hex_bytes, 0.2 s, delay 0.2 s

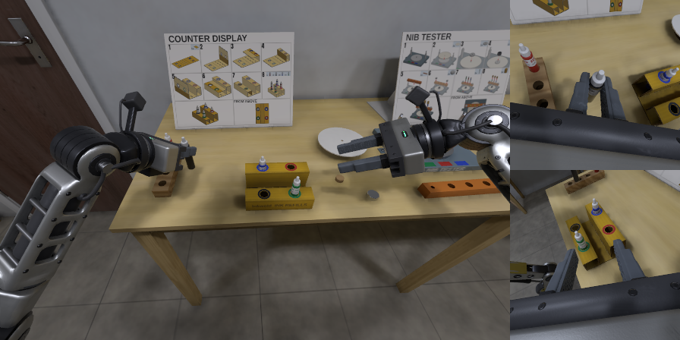R 186 289 328, -85 49 22, 25 0 97, 50. L -158 306 376, 35 57 74, 90 0 -43, 17. Base. Head 0 45. Camera 1206, 0 70 71, 100 0 0

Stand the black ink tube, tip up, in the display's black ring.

8008008008008008008A980AA387FF71C7EE896FFF800800800800800
